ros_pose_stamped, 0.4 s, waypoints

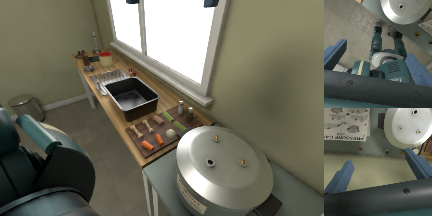R 408 -124 1382, 0 0 -100, 4 100 0, 95. L 302 181 1419, 0 0 -100, 0 -100 0, 110. Base. Head 35 38. Camera 100 49 1421, 65 45 -61, 57 -82 0
right_pose: {position: {x: 0.4078, y: -0.1242, z: 1.3819}, orientation: {x: 0.019, y: 1.000, z: 0.000, w: 0.000}}
right_gripper: {position: 0.0950}
left_pose: {position: {x: 0.3021, y: 0.1809, z: 1.4187}, orientation: {x: 1.000, y: 0.001, z: 0.000, w: 0.001}}
left_gripper: {position: 0.1100}
base: {forward: 0.0000, left: 0.0000, turn_left: 0.000}
head: {pan: 0.603, tilt: 0.662}

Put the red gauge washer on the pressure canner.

right_pose: {position: {x: 0.4361, y: -0.1605, z: 1.2963}, orientation: {x: 0.080, y: 0.997, z: -0.001, w: 0.000}}
right_gripper: {position: 0.0445}
left_pose: {position: {x: 0.3022, y: 0.1807, z: 1.4184}, orientation: {x: 1.000, y: 0.001, z: 0.000, w: 0.001}}
base: {forward: -0.0001, left: 0.0001, turn_left: 0.000}
head: {pan: 0.591, tilt: 0.656}
